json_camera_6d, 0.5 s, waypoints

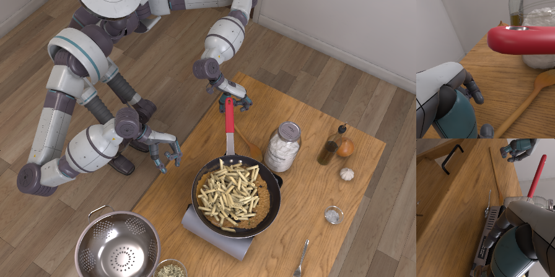R -143 102 1504, 25 92 31, 78 -38 49, 22, tips 22 29 153, 22 87 154, 8 54 93. L 117 -117 1733, 3 72 69, -99 11 -7, 24, tips 24 -27 134, 25 -89 135, 8 -54 93. Camera 1479, 4 -51 -86
{"right": {"position": [-0.143, 0.102, 1.504], "rotation": [-0.568, -0.120, 0.814, 0.784, -0.382, 0.490], "gripper": 0.022, "thumb": [0.022, 0.029, 0.153], "index": [0.022, 0.087, 0.154], "middle": [0.008, 0.054, 0.093]}, "left": {"position": [0.117, -0.117, 1.733], "rotation": [0.130, 0.681, -0.721, -0.991, 0.115, -0.071], "gripper": 0.024, "thumb": [0.024, -0.027, 0.134], "index": [0.025, -0.089, 0.135], "middle": [0.008, -0.054, 0.093]}}

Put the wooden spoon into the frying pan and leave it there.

{"right": {"position": [-0.195, 0.148, 1.457], "rotation": [-0.625, -0.148, 0.766, 0.755, -0.361, 0.546], "gripper": 0.022, "thumb": [0.022, 0.028, 0.153], "index": [0.022, 0.087, 0.154], "middle": [0.008, 0.055, 0.092]}, "left": {"position": [0.102, -0.091, 1.745], "rotation": [0.401, 0.470, -0.786, -0.901, 0.356, -0.246], "gripper": 0.024, "thumb": [0.024, -0.027, 0.134], "index": [0.025, -0.089, 0.135], "middle": [0.008, -0.055, 0.093]}}
